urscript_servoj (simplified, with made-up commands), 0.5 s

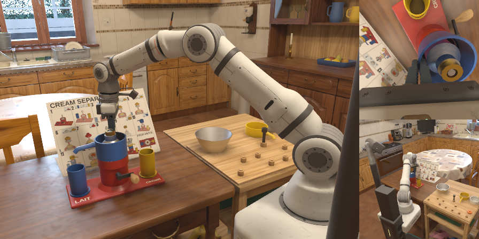R joints -23 46 66 1 68 146, 677 269 185, 0 2 -100, -84 54 1, 4. Torso joints 486. Base. Camera -256 676 582, 75 -57 -33, -61 -79 -3
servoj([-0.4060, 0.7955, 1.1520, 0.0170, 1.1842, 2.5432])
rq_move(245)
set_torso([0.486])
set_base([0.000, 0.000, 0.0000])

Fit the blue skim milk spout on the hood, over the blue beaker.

servoj([-0.4053, 0.7947, 1.1522, 0.0168, 1.1851, 2.5425])
rq_move(220)
